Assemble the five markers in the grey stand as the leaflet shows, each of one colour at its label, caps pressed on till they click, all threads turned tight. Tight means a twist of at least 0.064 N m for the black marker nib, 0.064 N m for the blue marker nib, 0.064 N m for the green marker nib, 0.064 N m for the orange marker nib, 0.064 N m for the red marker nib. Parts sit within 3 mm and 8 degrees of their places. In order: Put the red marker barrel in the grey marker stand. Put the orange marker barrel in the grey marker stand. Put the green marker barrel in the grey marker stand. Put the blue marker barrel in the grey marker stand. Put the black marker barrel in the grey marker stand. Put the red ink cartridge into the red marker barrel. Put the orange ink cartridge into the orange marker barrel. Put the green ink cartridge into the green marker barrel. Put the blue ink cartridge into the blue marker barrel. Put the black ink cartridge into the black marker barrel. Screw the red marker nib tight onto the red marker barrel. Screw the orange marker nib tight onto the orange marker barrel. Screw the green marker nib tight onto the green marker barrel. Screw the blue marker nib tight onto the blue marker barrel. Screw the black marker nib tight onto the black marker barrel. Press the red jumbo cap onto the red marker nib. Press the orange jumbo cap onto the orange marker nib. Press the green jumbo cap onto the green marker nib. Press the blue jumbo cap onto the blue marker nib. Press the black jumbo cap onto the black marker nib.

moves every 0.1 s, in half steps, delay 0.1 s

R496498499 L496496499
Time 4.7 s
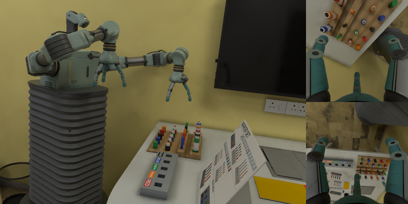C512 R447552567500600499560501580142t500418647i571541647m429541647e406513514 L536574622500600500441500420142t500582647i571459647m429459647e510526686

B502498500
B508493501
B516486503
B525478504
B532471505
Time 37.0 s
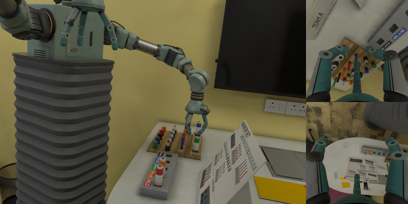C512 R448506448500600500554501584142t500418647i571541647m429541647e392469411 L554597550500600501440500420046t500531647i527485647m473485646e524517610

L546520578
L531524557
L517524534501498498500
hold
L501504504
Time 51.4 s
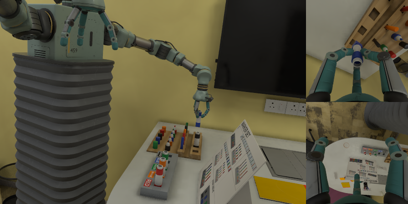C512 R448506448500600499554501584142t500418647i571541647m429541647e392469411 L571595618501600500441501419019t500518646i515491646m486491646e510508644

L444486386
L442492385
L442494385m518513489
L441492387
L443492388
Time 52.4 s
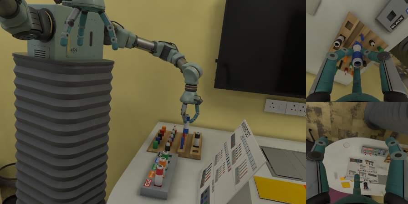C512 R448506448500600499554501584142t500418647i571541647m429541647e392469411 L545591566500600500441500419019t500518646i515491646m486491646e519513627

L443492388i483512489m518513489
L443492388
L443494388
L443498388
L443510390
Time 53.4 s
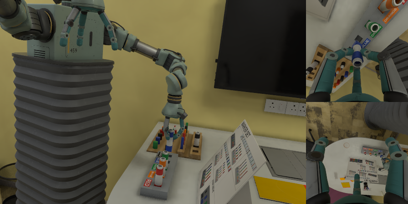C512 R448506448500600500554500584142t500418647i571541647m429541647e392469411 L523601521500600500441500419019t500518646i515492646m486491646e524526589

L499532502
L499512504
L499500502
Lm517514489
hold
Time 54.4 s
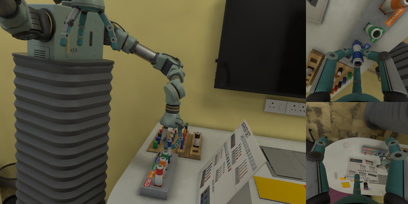C512 R448506448500600500554501584142t500418647i571541647m429541647e392469411 L523607520500600500441500419019t500518646i515492646m485492646e523529588

hold
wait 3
L497502503499502502500
L496506505498504501500
L496510505498504501500i483513489
L499510504
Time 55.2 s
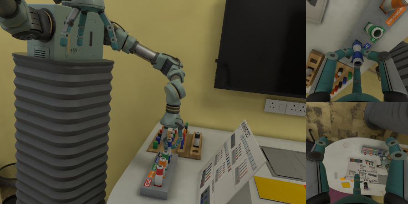C512 R448506448500600500554501584142t500418647i571541647m429541647e392469411 L523608521499600499440499420019t500518646i515492646m485492646e522530589

L499510502
L498512501
L498512501
L498512501
L499510502
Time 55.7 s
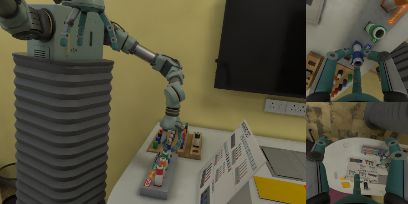C512 R448506448500600500554501584142t500418647i571541647m429541647e392469411 L523611521499600499439498421019t500518646i515492646m486492646e522532589

L499510502
L499510502
L498510501t500483491i483512489m516514490
L497510503
L497508503
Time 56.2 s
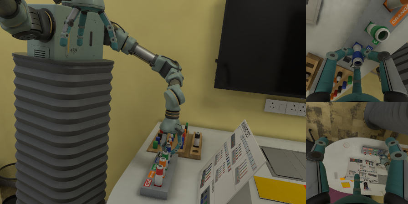C512 R448506448500600500554501584142t500418647i571541647m429541647e392469411 L523614521499600499439498421019t500518646i515492646m485492646e521533589

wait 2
Lt500488494i488509493m512510493
Lt500496498i496503498m504503498
Lt500501500i501500500m499500500
Lt500502500i502499500m498499500
Lt500503500i503498500m497498500
Lt500504500i504498500m495498500
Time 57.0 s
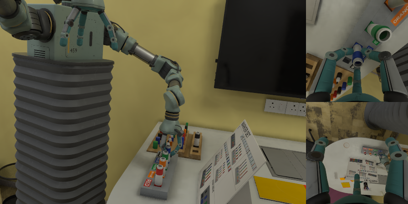C512 R448506448500600500554501584142t500418647i571541647m429541647e392469411 L523615521499600499439498421023t500521646i517491646m484491647e521534589

Lt500511500i510494500m489493500
Lt500508500i508494500m491494500
Lt500506500
hold
L500492500
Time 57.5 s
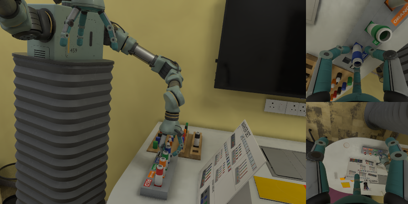C512 R448506448500600500554501584142t500418647i571541647m429541647e392469411 L522615521499600499439498421045t500531646i526485646m474485647e521534589

L500472500
L499446502
L504418509
L512404522
L534414549
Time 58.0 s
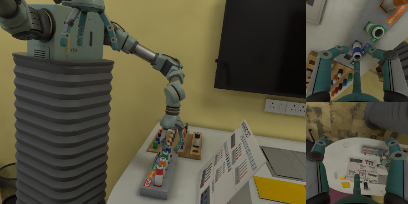C512 R448506448500600500554501584142t500418647i571541647m429541647e392469411 L523605521499600499439498421046t500531646i526484646m473485647e524526591

L553438576
L566466596502498501500
L570488602
L574500605
L574504605
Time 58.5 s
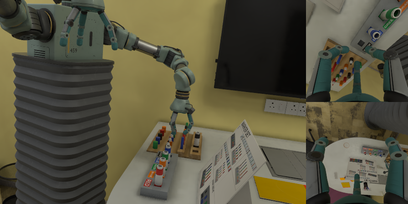C512 R448506448500600500554501584142t500418647i571541647m429541647e392469411 L537595540499600499440499420046t500531646i526484646m473485647e524517609

L574506603501498498500
L572506602
L572506602
L570508602
L566512594502498499500
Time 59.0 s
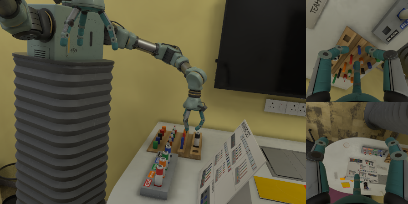C512 R448506448500600500554501584142t500418647i571541647m429541647e392469411 L554597563499600499441499420046t500531646i526484646m473485647e521514623

L557518583
L541526560
L526528539
L511518518
hold
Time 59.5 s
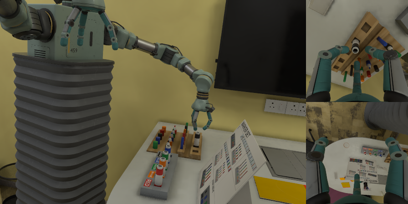C512 R448506448500600499554501584142t500418647i571541647m429541647e392469411 L565602578500600500441500419046t500531646i526484646m473485647e520516625

hold
hold
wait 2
L496496499
L497496497
hold
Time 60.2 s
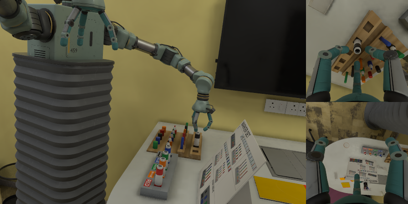C512 R448506448500600499554501584142t500418647i571541647m429541647e392469411 L565603579500600500441500419046t500531646i526484646m473485647e520516625

hold
hold
L496514501t500495500i497502500m504502500
L495532503
L493550502m504502500
L496554501t500495500i497502500m504503500
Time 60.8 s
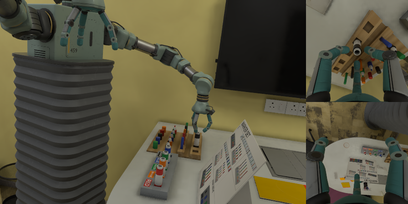C512 R448506448500600499554501584142t500418647i571541647m429541647e392469411 L565606579500600500441500419039t500527646i524486646m476486647e519519624

L498546501t500495500i497502500m504503500
L498532499m504503500
L498514499t500495500i497502500m504502500
Lt500495500i497502500m504502500
L498498501i497502500m504502500
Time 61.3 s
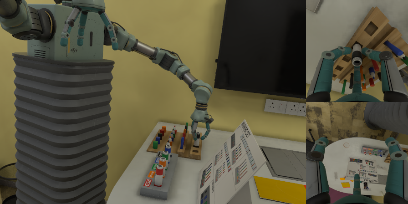C512 R448506448500600499554501584142t500418647i571541647m429541647e392469411 L565615579500600500441500419028t500520646i521488646m481489647e519523621

Lt500495500i497502500m504502500
Lt500501500i497502501m501500500
L498494499t500501500i497502501
L498476499t500496498i496502498m506504497
L498452499t500489495i489506494m513508493
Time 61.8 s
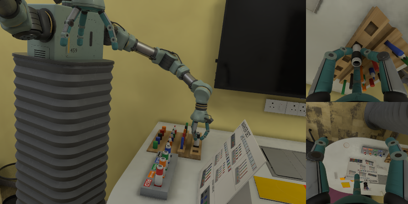C512 R448506448500600499554501584142t500418647i571541647m429541647e392469411 L565615579500600500441500419023t500519647i518490647m483490647e519522622

L498422499t500486494i487507492m516510491
L493404496m515509492
L475402478
L456414458
L437442436
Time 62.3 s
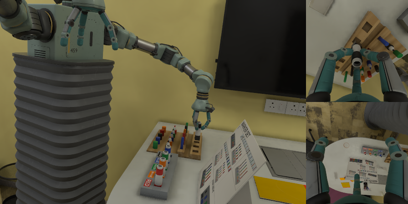C512 R448506448500600499554501584142t500418647i571541647m429541647e392469411 L563597576500600500441500419020t500517646i516490646m485490646e520512627

L427468422500502500500i489508494
L421490414
L419500414
L419506414
L418510416
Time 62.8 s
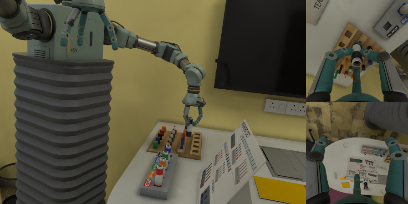C512 R448506448500600500554501584142t500418647i571541647m429541647e392469411 L546592558500600500441500420019t500517646i516491646m486490646e522513621

L420516416
L423524419m513510493
L433540429
L445552445e496554443
L466556467e491552460
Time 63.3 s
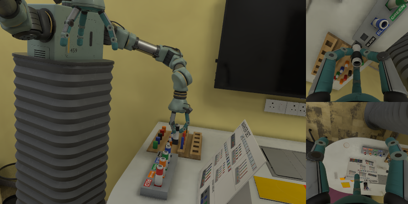C512 R448506448500600500554501584142t500418647i571541647m429541647e392469411 L529599540500600500441500420019t500517646i516491646m485490646e524522607

L482548484e490540476
L495528496e495520488
L498512501
hold
hold
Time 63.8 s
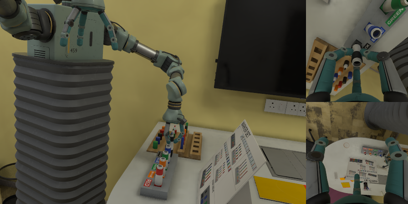C512 R448506448500600500554501584142t500418647i571541647m429541647e392469411 L526607537500600500441500420019t500517646i516491646m485490646e522527604

hold
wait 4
L499498502499500502500i489507494m513511492
L497500503501496504500
L497504503500494506500
L497508503
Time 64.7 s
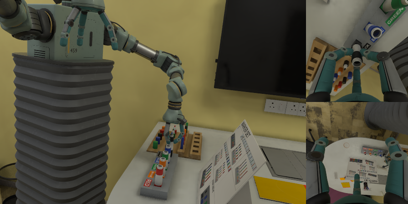C512 R448506448500600500554501584142t500418647i571541647m429541647e392469411 L526607537498600500442499419019t500517646i516491646m485491646e522527604

L498510501
L498510501
L498512501
L499512502
L498512501
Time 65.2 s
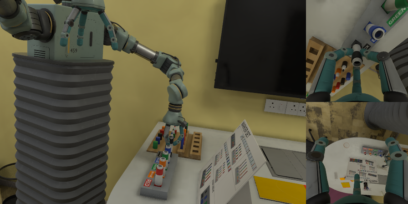C512 R448506448500600500554501584142t500418647i571541647m429541647e392469411 L526610537497600500443498418019t500517646i516491646m485491646e522529604

L499510502
L498510501
L499510502
L498510501
L499508502
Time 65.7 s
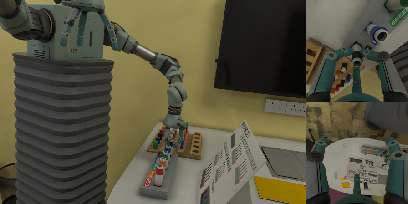C512 R448506448500600500554501584142t500418647i571541647m429541647e392469411 L526613537497600500443498418019t500517646i516491646m485491646e521531603

L498504501
hold
Lt500487494i490507495m513511492
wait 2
Lt500493497i494504497m507506496
Lt500499500i499500500m501501500
Lt500501500i501499500m499499500
Lt500503500i502499500m498499500
Lt500504500i503499500m497499500
Lt500508500i506497500m494497500
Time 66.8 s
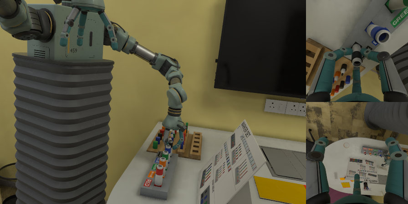C512 R448506448500600500554501584142t500418647i571541647m429541647e392469411 L526614537497600500443498418024t500519647i518489646m483489647e521531603

Lm494497500
Li503498501
Lm498499500
Lm499500500
L499488502
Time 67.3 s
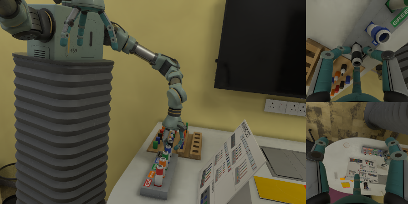C512 R448506448500600500554501584142t500418647i571541647m429541647e392469411 L526615537497600500443498418037t500527647i523487647m478486647e521531603

L499468502
L499442502
L501418504
L507410519501500498500
L519416543
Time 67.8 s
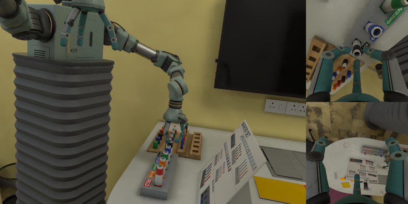C512 R448506448500600500554501584142t500418647i571541647m429541647e392469411 L526602538498600500443499418037t500527647i523487647m477487647e523524606

L531440572501502498500
L542472591
L548498601
L547514603
L547520603501500498500
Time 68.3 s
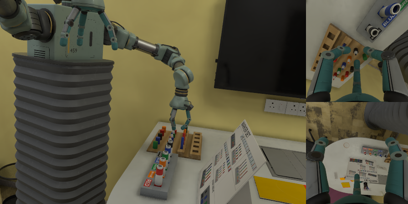C512 R448506448500600500554501584142t500418647i571541647m429541647e392469411 L536596558498600500442499419037t500527647i523487647m477487647e520516623

L546522601
L545526596501502498500
L539528588
L533532574499502498500
L523534550
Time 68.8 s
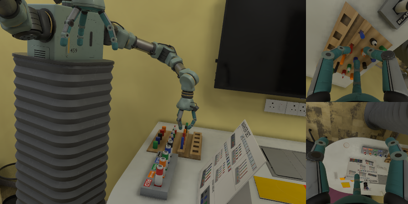C512 R448506448500600500554501584142t500418647i571541647m429541647e392469411 L546602579499600500441500419037t500527647i523487647m477487647e515515635

L513528529501500498500
L503514511
hold
hold
hold
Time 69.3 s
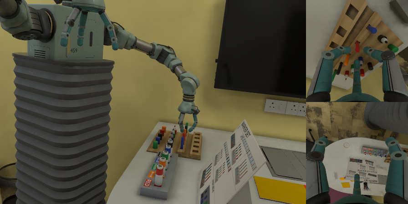C512 R448506448500600500554501584142t500418647i571541647m429541647e392469411 L548606583500600500441500419037t500527647i523487647m477487647e514516636

hold
hold
L498512499t500496500i496502500m503502500
L498528499t500495500i495503500m504503500
L496534499t500495500i495503500m504503500
L498526499t500495500i495503500m504503500
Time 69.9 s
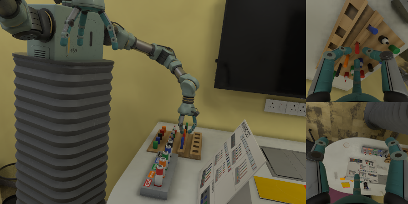C512 R448506448500600499554501584142t500418647i571541647m429541647e392469411 L548611583500600500441500419029t500522647i519489647m480489647e514518635

Lt500495500i495503500m505503500
L498504499t500495500i495503500
Lt500495500i495503500m505502500
Lt500495500i494503500m505503500
Lt500495500i494503500m505503500
